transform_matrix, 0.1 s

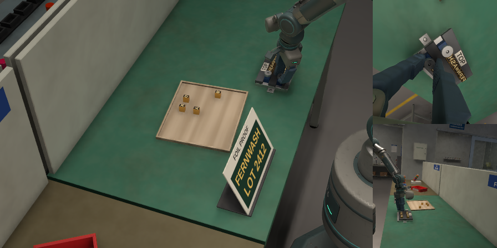R 299 -367 47, 7 -21 -98, 31 -92 22, 22. Base. Camera 547 1064 1225, 3 -71 -70, -100 -2 -3
matrix: 0.948 0.312 0.065 0.299 0.319 -0.924 -0.210 -0.367 -0.005 0.220 -0.976 0.047; gripper: 0.022
base: 0.000 0.000 0.000

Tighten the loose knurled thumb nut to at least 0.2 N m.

matrix: 0.995 -0.096 -0.029 0.295 -0.100 -0.970 -0.221 -0.368 -0.007 0.222 -0.975 0.046; gripper: 0.013
